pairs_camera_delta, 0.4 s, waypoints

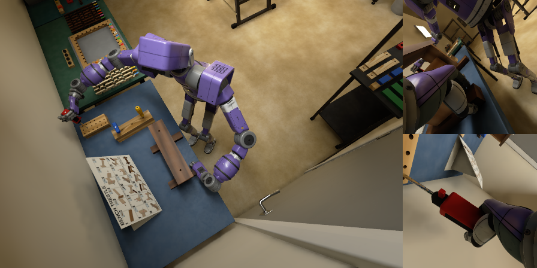R -809 -88 1232, -70 68 -20, 70 64 -32, 1, tips 15 36 122, 20 58 123, 4 47 122, -12 52 121. L -22 221 1301, -22 30 93, 49 86 -16, 38, tips 14 -20 124, 19 -73 126, 3 -74 125, -14 -75 122. Base. Camera 2111, -6 -36 -93

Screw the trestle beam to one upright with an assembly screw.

R: position x=+1 y=+2 z=+4 rotation rx=+0.0 ry=-0.1 rz=+0.0 grip=-1 thumb thumb_x=+3 thumb_y=+7 thumb_z=-2 index index_x=+0 index_y=-7 index_z=-2 middle middle_x=+0 middle_y=-2 middle_z=-1 ring ring_x=+0 ring_y=+0 ring_z=+0 | L: position x=-1 y=+0 z=+0 rotation rx=+0.4 ry=-0.3 rz=-0.3 grip=-15 thumb thumb_x=+7 thumb_y=-50 thumb_z=-24 index index_x=+1 index_y=+32 index_z=-11 middle middle_x=+2 middle_y=+20 middle_z=-8 ring ring_x=+1 ring_y=+7 ring_z=-1 | base forward=+0 left=+0 turn_left=+0.0
